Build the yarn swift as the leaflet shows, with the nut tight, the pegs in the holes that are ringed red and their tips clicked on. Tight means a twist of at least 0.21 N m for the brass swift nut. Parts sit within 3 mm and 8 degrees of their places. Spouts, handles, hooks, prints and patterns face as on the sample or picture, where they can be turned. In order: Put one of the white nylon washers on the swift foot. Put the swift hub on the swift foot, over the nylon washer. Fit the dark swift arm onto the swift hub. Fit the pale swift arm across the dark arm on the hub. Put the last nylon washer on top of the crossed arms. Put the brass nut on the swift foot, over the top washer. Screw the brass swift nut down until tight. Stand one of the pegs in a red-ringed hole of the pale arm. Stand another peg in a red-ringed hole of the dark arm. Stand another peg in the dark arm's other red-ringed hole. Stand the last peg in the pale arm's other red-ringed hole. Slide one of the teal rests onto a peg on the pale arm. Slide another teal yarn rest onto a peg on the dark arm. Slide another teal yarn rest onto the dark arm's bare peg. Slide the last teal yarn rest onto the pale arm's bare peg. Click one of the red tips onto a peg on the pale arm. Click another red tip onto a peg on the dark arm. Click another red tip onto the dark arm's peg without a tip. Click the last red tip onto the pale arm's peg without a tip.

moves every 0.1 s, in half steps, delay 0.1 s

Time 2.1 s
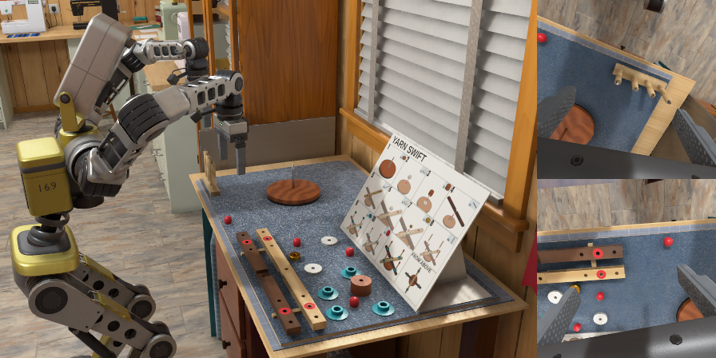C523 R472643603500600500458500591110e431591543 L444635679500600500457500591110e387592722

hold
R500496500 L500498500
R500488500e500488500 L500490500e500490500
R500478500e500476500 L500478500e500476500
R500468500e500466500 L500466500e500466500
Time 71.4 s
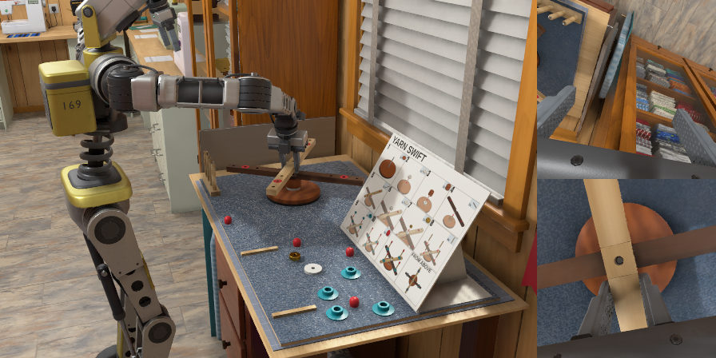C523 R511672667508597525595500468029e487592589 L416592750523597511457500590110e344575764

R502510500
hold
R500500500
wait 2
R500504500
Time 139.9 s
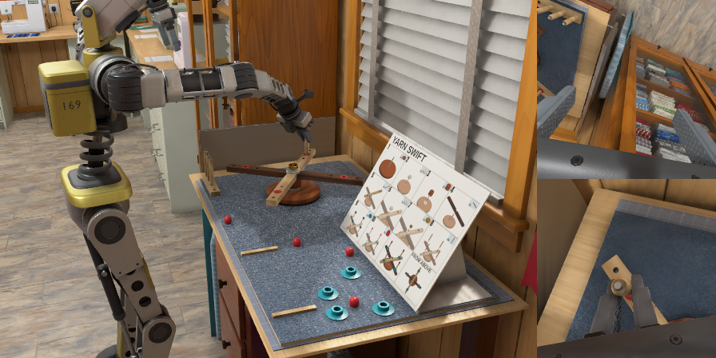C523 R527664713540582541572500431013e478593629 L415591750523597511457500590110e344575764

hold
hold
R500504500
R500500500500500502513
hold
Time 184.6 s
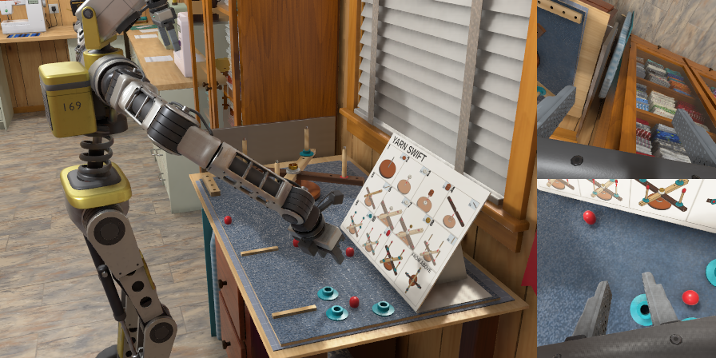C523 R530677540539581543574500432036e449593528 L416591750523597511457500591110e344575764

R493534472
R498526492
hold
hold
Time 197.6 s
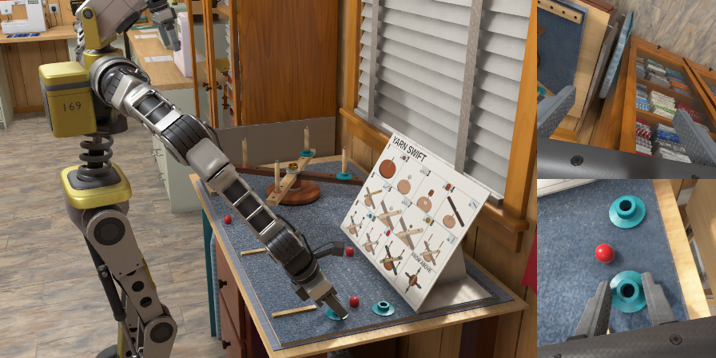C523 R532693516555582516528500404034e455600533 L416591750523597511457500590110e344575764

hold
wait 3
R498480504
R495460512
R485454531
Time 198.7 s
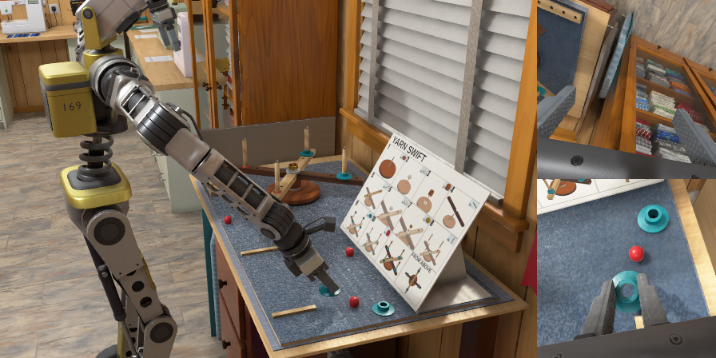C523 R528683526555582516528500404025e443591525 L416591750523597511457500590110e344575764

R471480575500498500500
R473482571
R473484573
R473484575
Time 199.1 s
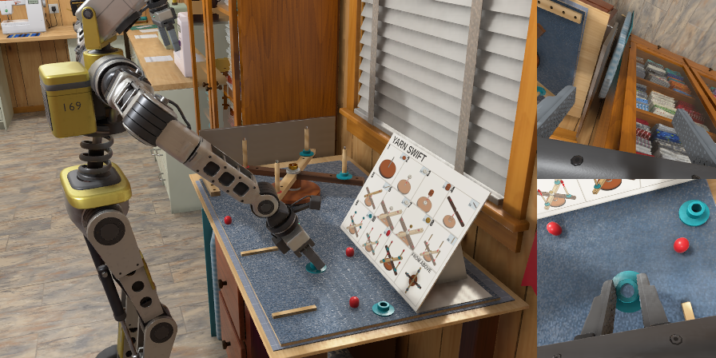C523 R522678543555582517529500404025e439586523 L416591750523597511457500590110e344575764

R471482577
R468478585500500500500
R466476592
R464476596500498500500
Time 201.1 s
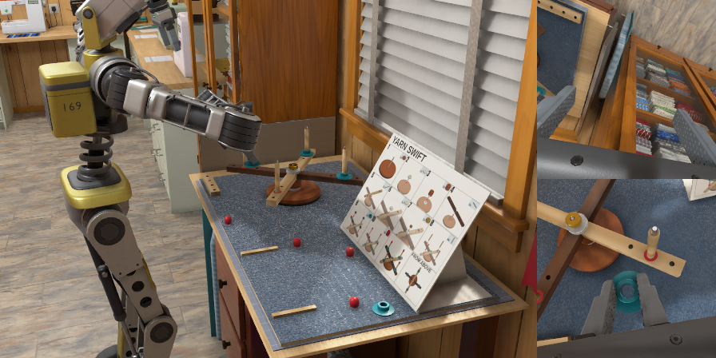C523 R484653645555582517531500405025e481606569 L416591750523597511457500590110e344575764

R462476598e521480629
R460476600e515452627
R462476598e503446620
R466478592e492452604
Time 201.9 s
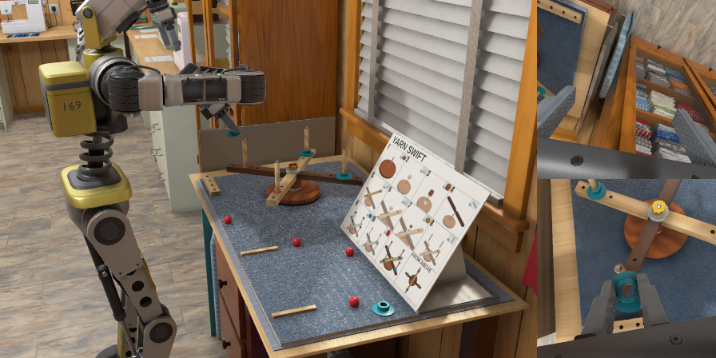C523 R469644683555582517531499405025e483594616 L416592750523597511457500590110e344575764

hold
hold
R512502505
R526504509
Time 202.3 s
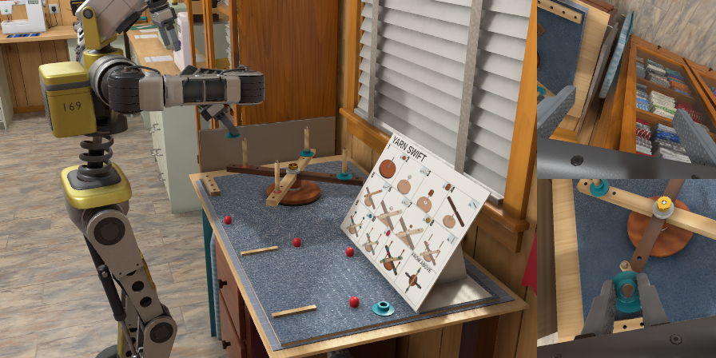C523 R469646684555582518531500405025e483595618 L416591750523597511457500590110e344575764

R532504511
R532504511
R526508509
R518514507
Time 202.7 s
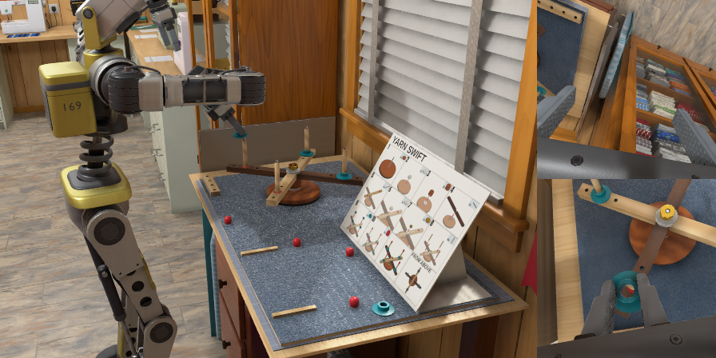C523 R475647687555582518531500405025e483595616 L416591750523597511457500590110e344575764

R508518504
R502520502
R500522500
R500522500
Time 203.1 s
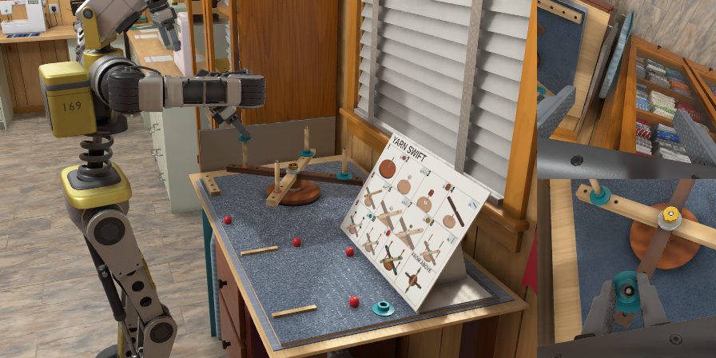C523 R478650688555582518531500405025e483596616 L416591750523597511457500590110e344575764

R500514500
hold
hold
hold
R500518500
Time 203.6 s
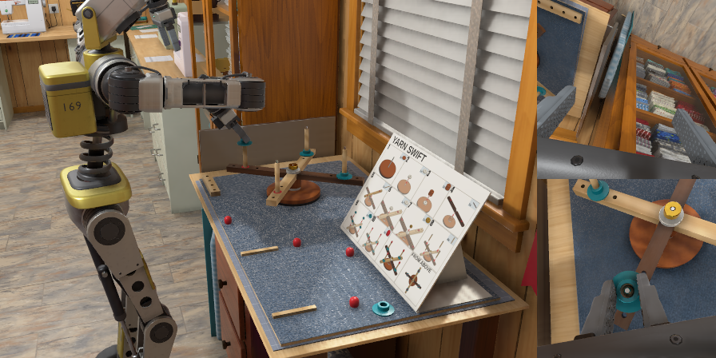C523 R478653687555582518531500405025e483598616 L416591750523597511457500590110e344575764

R500540500
R498556498
R498562500
R500560500
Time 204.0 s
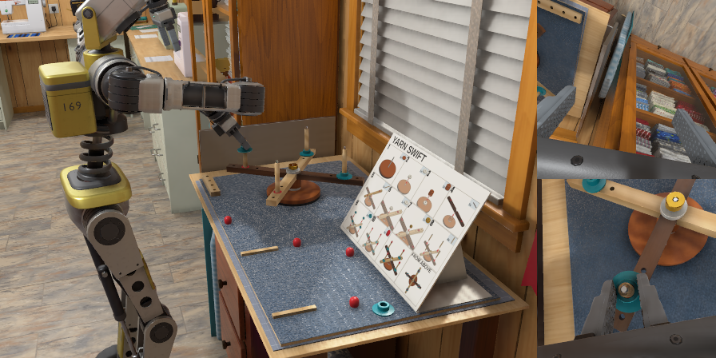C523 R477661687555582518531500405025e482602616 L416591750523597511457500590110e344575764

R500550500
R500536500e496512502
R500526498
R500514500
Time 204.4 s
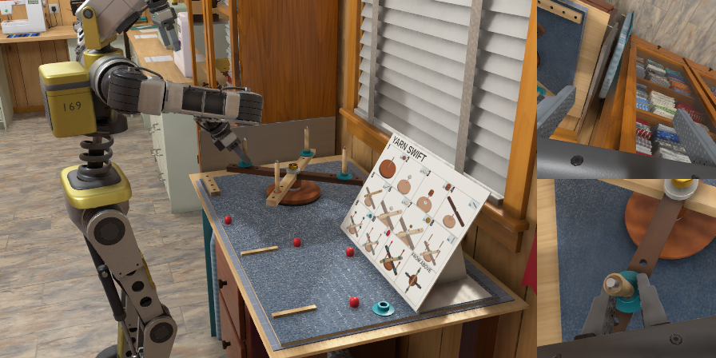C523 R477672687555582518531500405025e481608617 L416591750523597511457500590110e344575764

hold
hold
R498504500500500502513
hold
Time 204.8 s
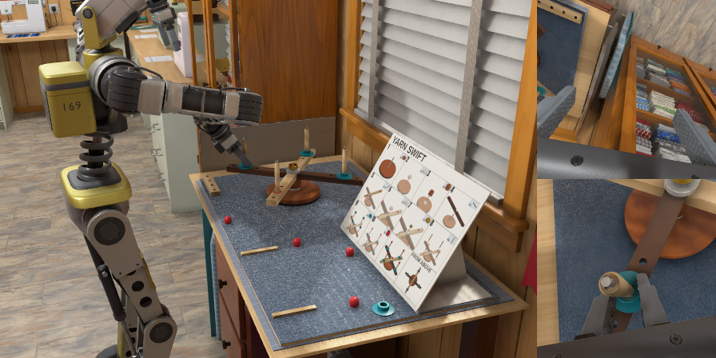C523 R478673687555581518531500405025e481608617 L416591750523597511457500591110e344575764

hold
hold
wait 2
R488480495
R476458491
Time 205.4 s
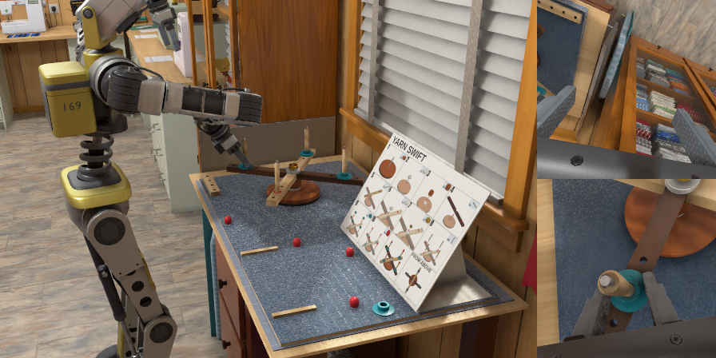C523 R477674687554582518531500405038e481608617 L416591750523597511457500590110e344575764

R470432489
R472414489
R485416483500502500500
R505434472498504500500
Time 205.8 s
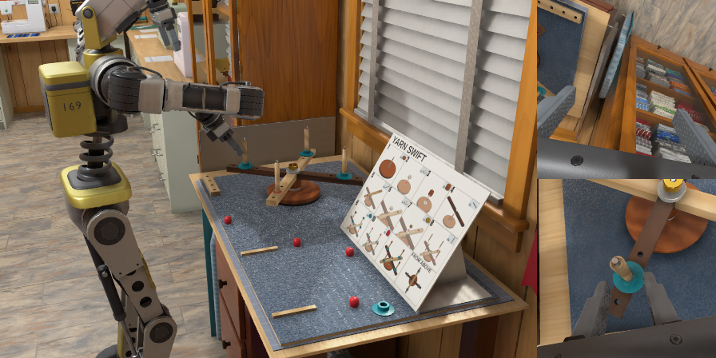C523 R471660685554582518531500405038e482603617 L416591750523597511457500590110e344575764

R520462445498508498500e516472457
R531484421500514498500e519484431
R536496406500516498500e517490417
R538498400500516498500
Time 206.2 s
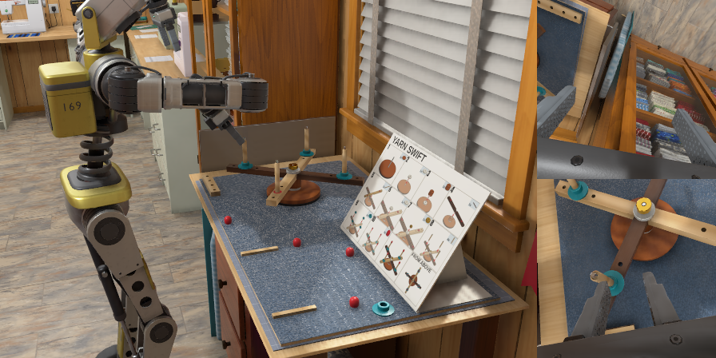C523 R475650674556582515525500403038e485597607 L416592750523597511457500590110e344575764

R538500398500518498500
R538502396498518498500
R538502398498516498500
R538500398500516498500e479490393
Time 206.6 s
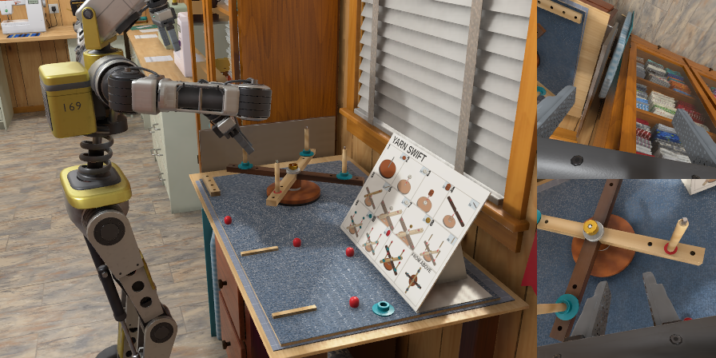C523 R483650652559581507513499401038e487596586 L416591750523597511457500591110e344575764

R538500398500518498500e471486393
R540498398498518498500e463484393
R540500398498516498500e452488396
R540500400500516498500
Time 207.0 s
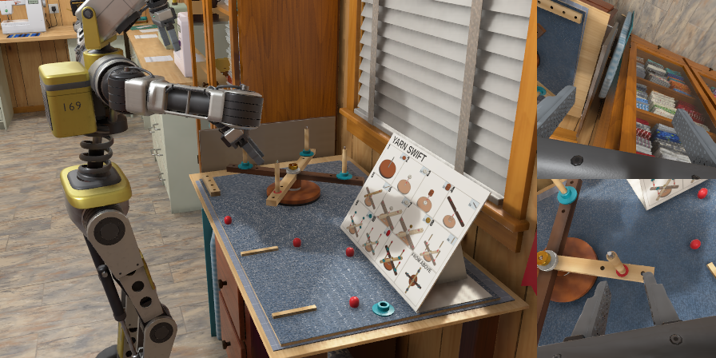C523 R491650630560580499500499400038e480593562 L416592750523597511457500590110e344575764

R542500400500518498500
R544500400498518498500
R548500402498518498500
R548500402500516498500
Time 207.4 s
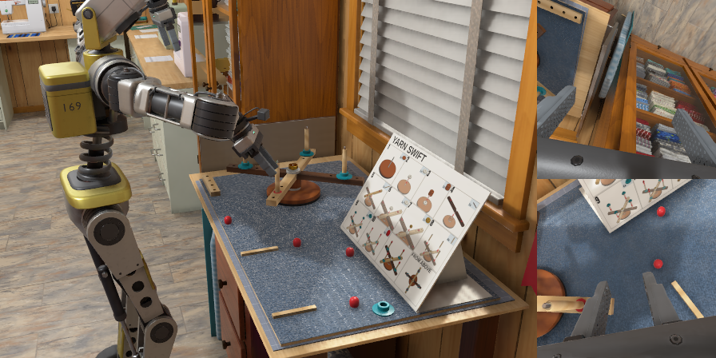C523 R500650608561579492488499401038e466592542 L416591750523597511457500591110e344575764

R550500404500516498500
R552498404500518498500
R554498406500518498500
R554500408500516498500
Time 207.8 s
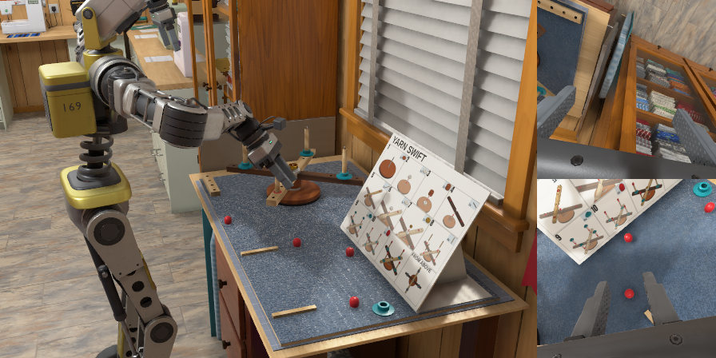C523 R511650587560578484475499403038e452591530 L416591750523597511457500590110e344575764

R556500410498516498500
R558500409498518498500
R560500411500518498500
R560500411500516498500
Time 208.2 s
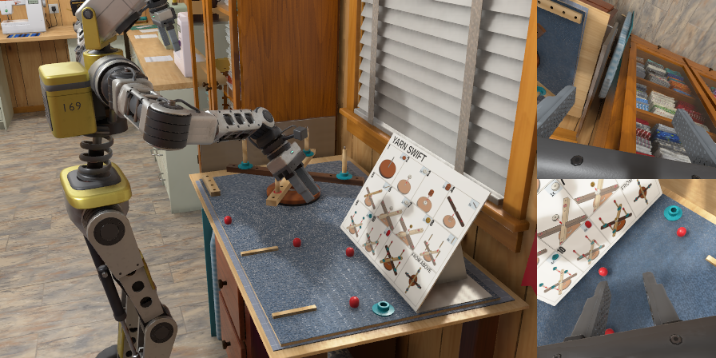C523 R524650567558578476463499407038e446590527 L416591750523597511457500590110e344575764

R560500411500516498500
R562498411500516498497
R562500413498516498500
R560500413498516498500
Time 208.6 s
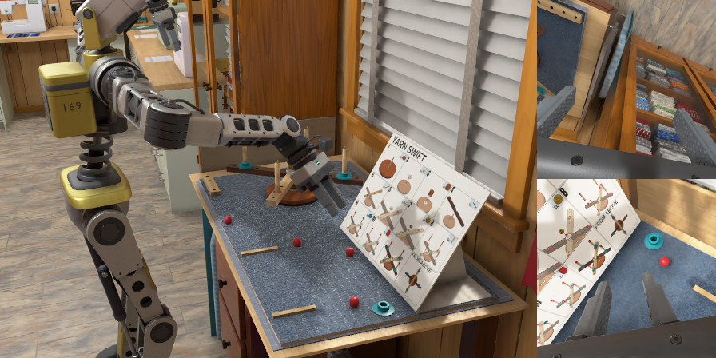C523 R537650547556577469452499412035e447590527 L416591750523597511457500591110e344575764

R560502413500516496500
R558508415500516496500e539502522
R553528424498516498500e547502532 Le504504502
R545548436498512498500e550508536
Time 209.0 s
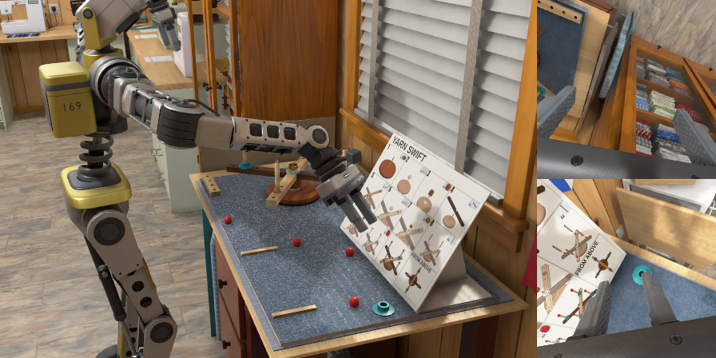C523 R550651528553576462441500419035e454591531 L416591750523597511457500591110e344575764

R532566457500508498500
R517580477
R508588492500502500500
R502588500
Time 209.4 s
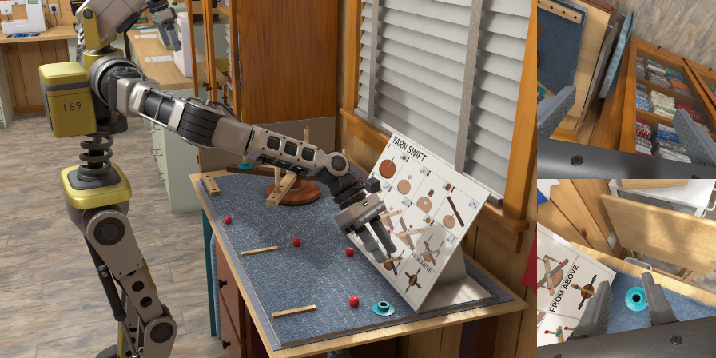C523 R557664517550576458436500423035e463595539 L416591750523597511457500590110e345576764

R500576502
R500558502
R500532500
R498512500
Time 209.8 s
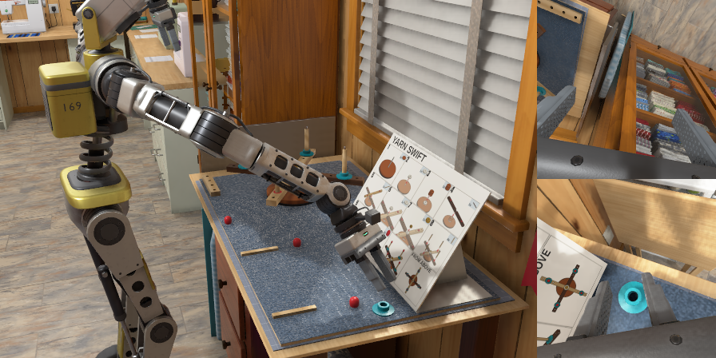C523 R558680517550575458436500424035e468602545 L416591750523597511457500590110e345576764

hold
hold
R500514500
R500530502
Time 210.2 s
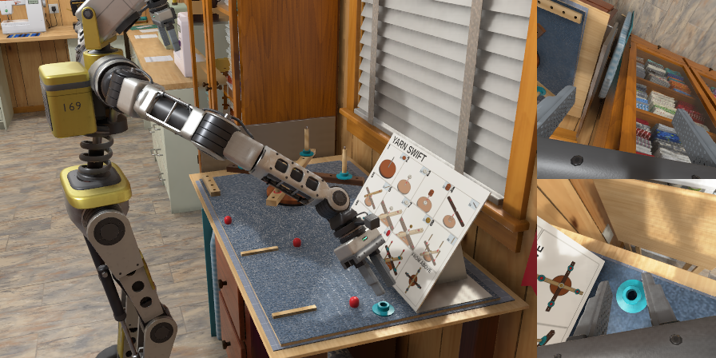C523 R557682517550576458436500423035e468603546 L416591750523597511457500590110e345576764

R500536502
R500534500
R500532500
R500528500
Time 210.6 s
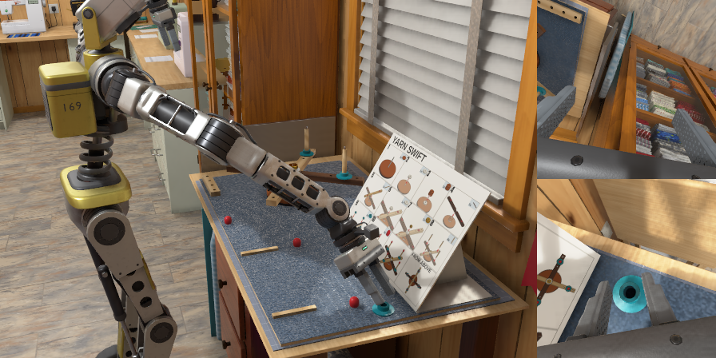C523 R557689517550576458436500423035e470608550 L416591750523597511457500590110e345576764

R500516500
hold
hold
R500500500500500500465
hold
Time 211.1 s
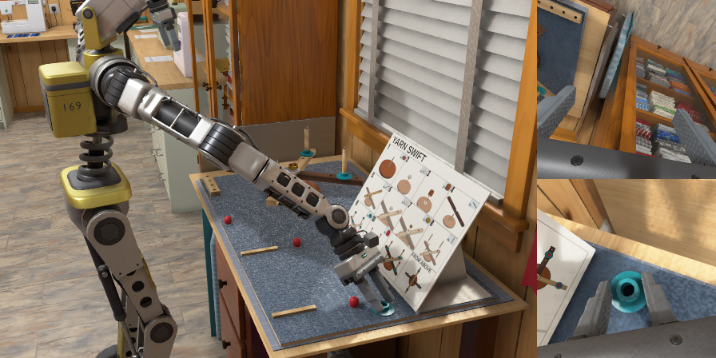C523 R557693517550576458436500423035e471611552 L416591750523597511457500590110e345576764

hold
hold
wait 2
R498478504
R495456512
